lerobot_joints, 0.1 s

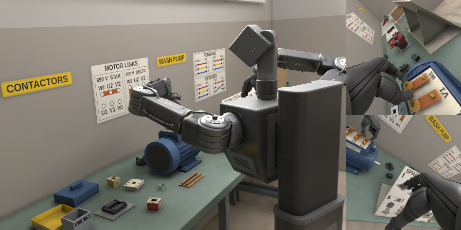R joints 170 74 -134 134 -83 81 -124, 382 -265 302, 0 0 -100, 100 0 0, 81, tips 13 -10 103, 18 89 104, 3 90 105, -11 90 102, -24 88 86. L joints 105 18 -101 70 113 -54 -14, 609 -13 200, 0 2 -100, -48 87 2, 11, tips 13 -23 104, 13 -55 106, 6 -37 52, -8 -34 48, -19 -34 44. Torso joints 641. Base. Camera -687 822 599, 82 -52 -23, -55 -84 -7
{"right_j1.pos": 170.1, "right_j2.pos": 73.9, "right_j3.pos": -133.8, "right_j4.pos": 134.5, "right_j5.pos": -83.5, "right_j6.pos": 81.0, "right_j7.pos": -124.3, "right_grip.pos": 100, "right_thumb_x.pos": 12.6, "right_thumb_y.pos": -10.4, "right_thumb_z.pos": 103.3, "right_index_x.pos": 17.7, "right_index_y.pos": 89.0, "right_index_z.pos": 104.3, "right_middle_x.pos": 3.3, "right_middle_y.pos": 89.6, "right_middle_z.pos": 105.3, "right_ring_x.pos": -10.5, "right_ring_y.pos": 89.9, "right_ring_z.pos": 102.2, "right_little_x.pos": -23.7, "right_little_y.pos": 87.9, "right_little_z.pos": 85.8, "left_j1.pos": 105.3, "left_j2.pos": 18.3, "left_j3.pos": -100.8, "left_j4.pos": 69.7, "left_j5.pos": 112.9, "left_j6.pos": -54.2, "left_j7.pos": -13.7, "left_grip.pos": 13, "left_thumb_x.pos": 13.2, "left_thumb_y.pos": -22.8, "left_thumb_z.pos": 104.2, "left_index_x.pos": 12.8, "left_index_y.pos": -55.1, "left_index_z.pos": 105.6, "left_middle_x.pos": 5.8, "left_middle_y.pos": -37.4, "left_middle_z.pos": 52.2, "left_ring_x.pos": -8.4, "left_ring_y.pos": -34.2, "left_ring_z.pos": 48.3, "left_little_x.pos": -18.5, "left_little_y.pos": -34.4, "left_little_z.pos": 43.9, "t1.pos": 640.7, "forward.pos": 0.0, "left.pos": 0.0, "turn_left.pos": 0.0}

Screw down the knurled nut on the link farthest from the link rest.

{"right_j1.pos": 170.1, "right_j2.pos": 73.9, "right_j3.pos": -133.8, "right_j4.pos": 134.4, "right_j5.pos": -83.5, "right_j6.pos": 81.1, "right_j7.pos": -124.4, "right_grip.pos": 100, "right_thumb_x.pos": 12.5, "right_thumb_y.pos": -10.3, "right_thumb_z.pos": 103.3, "right_index_x.pos": 17.8, "right_index_y.pos": 89.0, "right_index_z.pos": 104.3, "right_middle_x.pos": 3.3, "right_middle_y.pos": 89.6, "right_middle_z.pos": 105.3, "right_ring_x.pos": -10.6, "right_ring_y.pos": 89.9, "right_ring_z.pos": 102.2, "right_little_x.pos": -23.7, "right_little_y.pos": 87.8, "right_little_z.pos": 85.8, "left_j1.pos": 117.7, "left_j2.pos": 15.2, "left_j3.pos": -116.8, "left_j4.pos": 81.8, "left_j5.pos": 95.0, "left_j6.pos": -47.1, "left_j7.pos": 42.8, "left_grip.pos": 15, "left_thumb_x.pos": 13.3, "left_thumb_y.pos": -22.3, "left_thumb_z.pos": 104.3, "left_index_x.pos": 12.8, "left_index_y.pos": -56.8, "left_index_z.pos": 105.7, "left_middle_x.pos": 5.8, "left_middle_y.pos": -36.4, "left_middle_z.pos": 56.2, "left_ring_x.pos": -8.4, "left_ring_y.pos": -34.2, "left_ring_z.pos": 50.8, "left_little_x.pos": -18.1, "left_little_y.pos": -33.9, "left_little_z.pos": 45.9, "t1.pos": 640.3, "forward.pos": -0.1, "left.pos": 0.0, "turn_left.pos": 0.0}
